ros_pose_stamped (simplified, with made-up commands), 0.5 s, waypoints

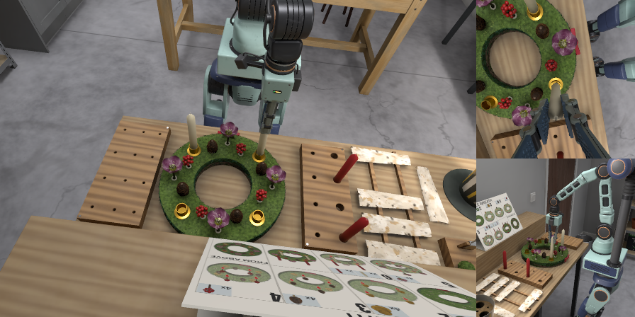R 365 66 170, 0 0 -100, -100 -4 0, 21. Base. Camera 853 7 716, -56 0 -83, -11 99 7
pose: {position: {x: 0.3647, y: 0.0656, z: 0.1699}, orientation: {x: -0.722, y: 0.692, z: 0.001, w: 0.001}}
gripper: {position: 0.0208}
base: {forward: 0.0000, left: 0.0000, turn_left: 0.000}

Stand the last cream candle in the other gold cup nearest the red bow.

pose: {position: {x: 0.3637, y: 0.0657, z: 0.1495}, orientation: {x: -0.722, y: 0.692, z: 0.000, w: 0.002}}
gripper: {position: 0.0151}
